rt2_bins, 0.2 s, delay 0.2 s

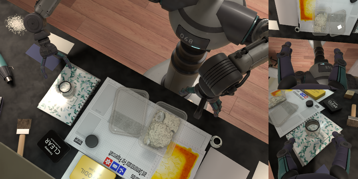R 406 -346 854, 45 64 -63, 82 -58 0, 76, tips 0 -44 96, 8 43 97, -8 44 96. L 342 109 1071, 0 0 -100, 0 -100 0, 83, tips 0 50 96, 8 -49 97, -8 -49 97. Camera 598 76 1718, -29 -18 -94, -51 86 0

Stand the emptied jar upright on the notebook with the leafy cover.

0 128 128 131 128 128 128 20 128 128 128 128 128 128 128 128 128 128 128 128 128 128 128 0 128 128 128 128 128 128 128 128 128
